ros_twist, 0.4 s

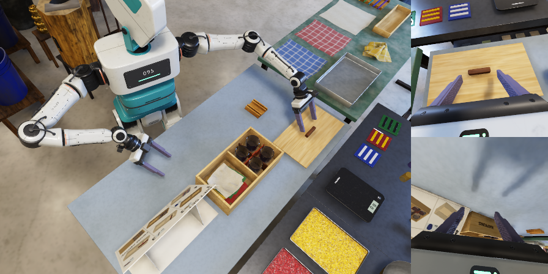R 424 -76 80, 47 53 -71, -74 67 0, 90. L 545 689 69, 55 16 -82, 29 -96 1, 104. Base. Camera 998 -220 1211, -46 28 -84, 48 88 4

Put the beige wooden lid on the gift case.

right_twist: {linear: {x: 0.000, y: 0.000, z: 0.000}, angular: {x: 0.00, y: 0.00, z: 0.00}}
right_gripper: {position: 0.090}
left_twist: {linear: {x: 0.050, y: 0.019, z: -0.063}, angular: {x: 0.00, y: 0.00, z: 0.00}}
left_gripper: {position: 0.104}
cmd_vel: {linear: {x: 0.000, y: 0.000}, angular: {z: 0.000}}
